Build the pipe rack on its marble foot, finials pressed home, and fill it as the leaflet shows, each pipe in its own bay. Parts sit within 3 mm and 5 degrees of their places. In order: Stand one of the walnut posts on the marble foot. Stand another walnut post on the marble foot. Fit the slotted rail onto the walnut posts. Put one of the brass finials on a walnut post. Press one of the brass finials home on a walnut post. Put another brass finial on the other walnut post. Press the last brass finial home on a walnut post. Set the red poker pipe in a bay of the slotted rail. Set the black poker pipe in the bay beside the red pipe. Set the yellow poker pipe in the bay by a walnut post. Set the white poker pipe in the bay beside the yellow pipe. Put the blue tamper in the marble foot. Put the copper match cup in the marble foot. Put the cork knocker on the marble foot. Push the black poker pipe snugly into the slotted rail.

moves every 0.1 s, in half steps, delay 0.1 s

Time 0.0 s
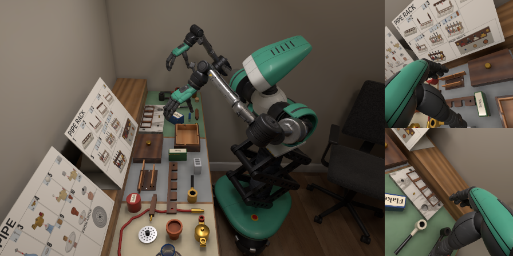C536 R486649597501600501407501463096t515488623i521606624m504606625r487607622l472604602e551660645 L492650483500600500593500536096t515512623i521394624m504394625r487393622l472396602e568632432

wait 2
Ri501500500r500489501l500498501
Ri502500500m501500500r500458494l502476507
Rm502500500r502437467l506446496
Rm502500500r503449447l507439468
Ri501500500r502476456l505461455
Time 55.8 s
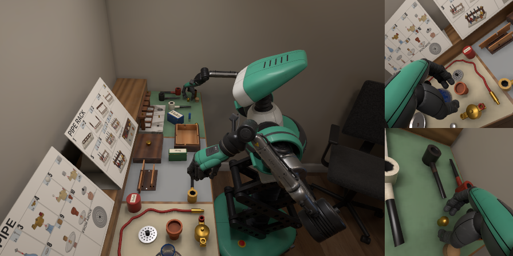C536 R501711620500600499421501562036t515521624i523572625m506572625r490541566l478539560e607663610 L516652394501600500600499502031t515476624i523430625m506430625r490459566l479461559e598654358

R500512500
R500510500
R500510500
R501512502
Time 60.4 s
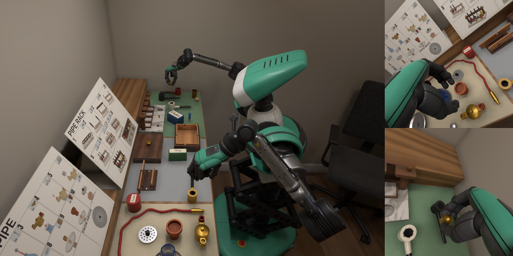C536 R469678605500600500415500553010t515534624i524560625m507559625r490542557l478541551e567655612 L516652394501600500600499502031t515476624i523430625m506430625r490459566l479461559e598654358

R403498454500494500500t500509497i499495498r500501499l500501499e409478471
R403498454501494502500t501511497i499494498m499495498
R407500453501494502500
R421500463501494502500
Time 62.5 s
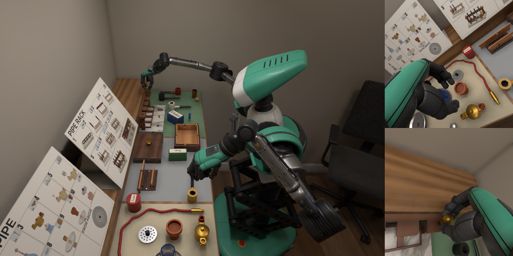C536 R440682591497600499412498547010t515535624i523560625m506559625r490543556l478542551e544653602 L516652394501600500600499502031t515476624i523430625m506430625r490459566l479461559e597654358

R500510500
R500510500
R500512500
R500510500
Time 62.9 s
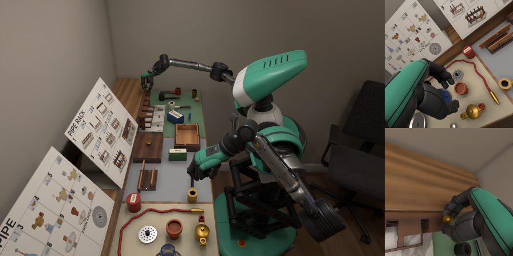C536 R440684591497600499412498547010t515535624i523560625m506559625r490543556l478542551e544653603 L516652394501600500600499502031t515476624i523430625m506430625r490459566l479461559e597654358

R502508499
hold
R501504502
Rt501508498i499494498
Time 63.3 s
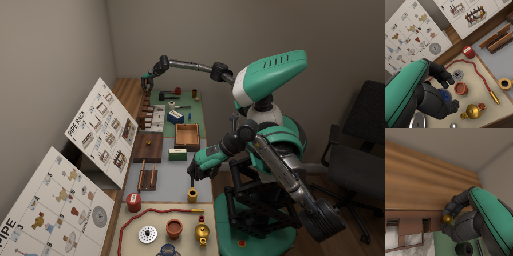C536 R440685591496600499412498547010t515535624i523560625m506559625r490543556l478542551e545654603 L516652394501600500600499502031t515476624i523430625m506430625r490459566l479461559e597654358

R500500500
R500500500m500496499
Rt501509497
hold
hold
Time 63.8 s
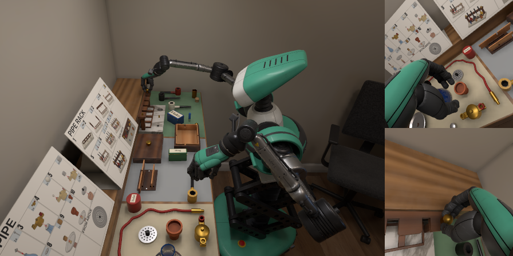C536 R440685591497600499412498547009t515535624i523559625m506558625r490543556l478542551e545654603 L516652394501600500600499502031t515476624i523430625m506430625r490459566l479461559e597654358

hold
Rt500508498m500497499
Rt500503499i500498499m500499499
Rt500499500i500501500m500501500
Rt500499500
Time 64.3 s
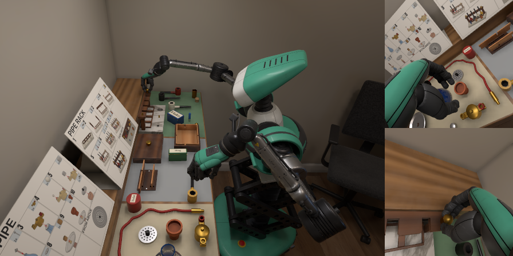C536 R440685591497600499412498547010t515534624i524560625m506559625r490543556l478542551e545654603 L516652394501600500600499502031t515476624i523430625m506430625r490459566l479461559e597654358

Rt500499500i500502500m500502500
Rt500498500i500503500m500503500
Rt500496500i500504500m500504500
Rt500495500i500505500m500506500r500498504l500498504
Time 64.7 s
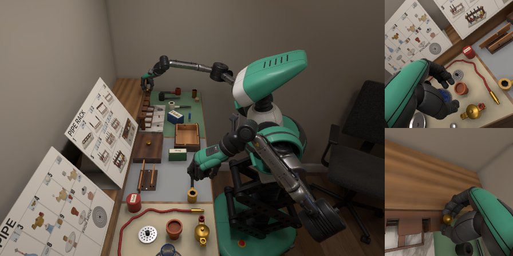C536 R440685591497600499412498547017t515531624i524563625m506562625r490543556l478542551e545654603 L516652394501600500600499502031t515476624i523430625m506430625r490459566l479461559e597654358

Rr500499504l500499503
Rr500498507l501498506
Rt500499500
R500498500r500500504l500500503
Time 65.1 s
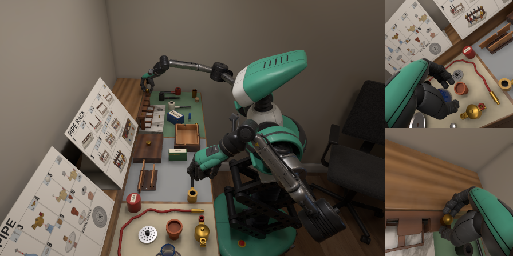C536 R440685591497600499412498547024t515527624i524567625m506567625r490540562l479540556e545654603 L516652394501600500600499502031t515476624i523430625m506430625r490459566l479461559e597654358

R500496500r500500502l500500502
R500492500r500500502l500500502
R500490500l501499502
R500490500r500500502
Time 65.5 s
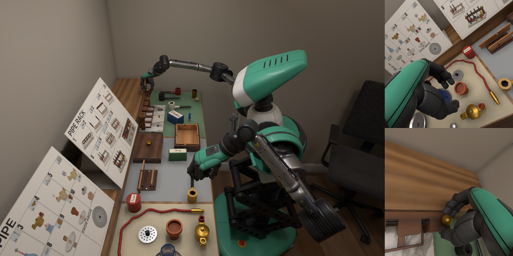C536 R440684591497600499412498547025t515527624i524567625m506567625r490540565l478539559e545653603 L516652394501600500600499502031t515476624i523430625m506430625r490459566l479461559e597654358

R502490499r500500501
R502490499
hold
R500496500
